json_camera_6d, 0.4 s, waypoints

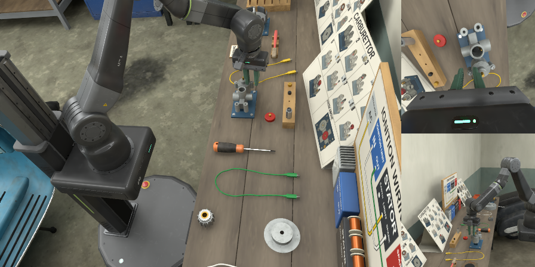R 180 -184 1141, 18 60 78, -91 -20 36, 22. Base. Camera 1732, -18 -60 -78
{"arm": {"position": [0.180, -0.184, 1.141], "rotation": [-0.367, 0.779, -0.509, -0.913, -0.196, 0.358], "gripper": 0.022}, "base": [0.000, 0.000, 0.000]}

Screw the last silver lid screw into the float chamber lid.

{"arm": {"position": [0.177, -0.185, 1.142], "rotation": [-0.363, 0.778, -0.512, -0.915, -0.196, 0.352], "gripper": 0.023}, "base": [0.000, 0.000, 0.000]}
